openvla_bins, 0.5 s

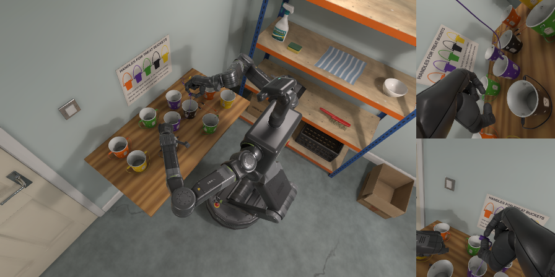R -92 -221 1174, -56 57 60, -76 -63 -11, 0, tips 17 35 107, 19 55 108, 6 46 62, -10 43 56, -22 41 51. L -238 -18 1303, -39 31 87, -12 92 -38, 11, tips 18 -29 107, 17 -65 108, 6 -44 74, -10 -40 66, -22 -39 60. Base. Camera 2143, 7 -52 -85

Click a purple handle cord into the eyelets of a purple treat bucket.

149 155 147 180 150 99 0 129 128 128 128 128 128 128 128 128 128 128 128 128 128 128 121 147 122 127 173 98 29 128 128 128 128 128 128 128 128 128 128 128 128 128 128 128 128 128 128
